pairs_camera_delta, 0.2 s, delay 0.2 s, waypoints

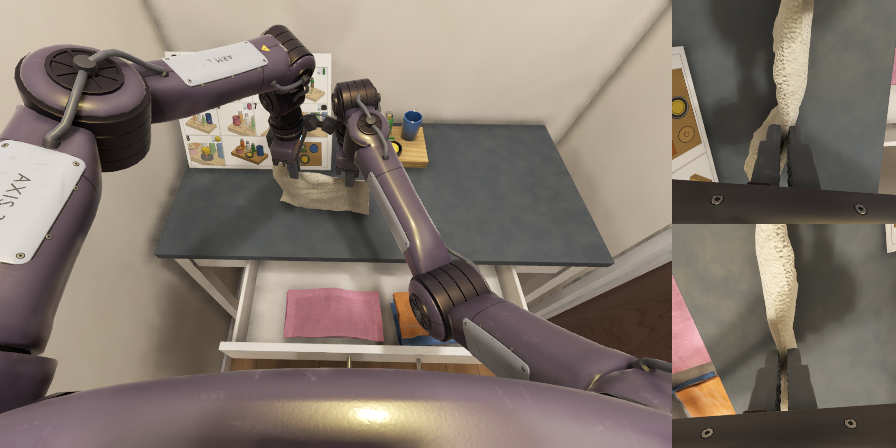R 33 -103 714, 0 54 84, 19 -83 53, 5. L -98 -125 730, 0 53 85, -19 83 -52, 6. Base. Head 0 57. Camera 1487, 0 -54 -84

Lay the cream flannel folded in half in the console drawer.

R: position x=+12 y=+31 z=-18 rotation rx=+0.0 ry=-1.3 rz=-2.1 grip=+1 | L: position x=+11 y=+40 z=-26 rotation rx=+0.0 ry=-1.3 rz=-2.1 grip=+1 | base forward=+0 left=+1 turn_left=+0.0 | head pan=+0.7 tilt=-0.1
